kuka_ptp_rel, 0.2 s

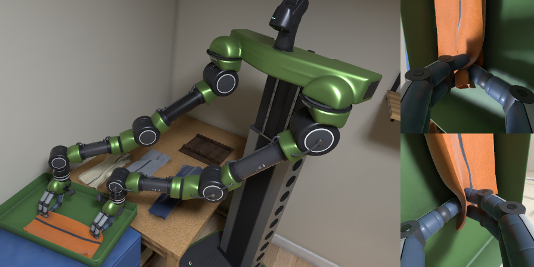R joints 17 47 34 3 -78 -46, 780 -350 34, 61 34 -72, 63 35 70, 1, tips 0 -15 144, 12 3 147, -12 3 146. L joints -41 39 49 0 -81 63, 642 -158 32, 65 18 -73, -66 -34 -67, 0, tips 0 7 143, 12 -6 147, -12 -8 146. Torso joints 624. Base. Camera 808 545 939, -56 -65 -52, -80 59 13

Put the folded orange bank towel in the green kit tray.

R: PTP_REL {A1 0.18, A2 -0.74, A3 1.61, A4 0.00, A5 -0.87, A6 -0.13}
R: GRIP(22.6)
R: SET_thumb({thumb_x 0.0, thumb_y -31.0, thumb_z 9.0})
R: SET_index({index_x 0.0, index_y 33.1, index_z 7.0})
R: SET_middle({middle_x 0.0, middle_y 36.1, middle_z 7.0})
L: PTP_REL {A1 -0.29, A2 -0.35, A3 0.97, A4 -0.04, A5 -0.61, A6 0.30}
L: GRIP(23.6)
L: SET_thumb({thumb_x 0.0, thumb_y 35.1, thumb_z 10.0})
L: SET_index({index_x 0.0, index_y -34.0, index_z 7.9})
L: SET_middle({middle_x 0.0, middle_y -33.0, middle_z 7.0})
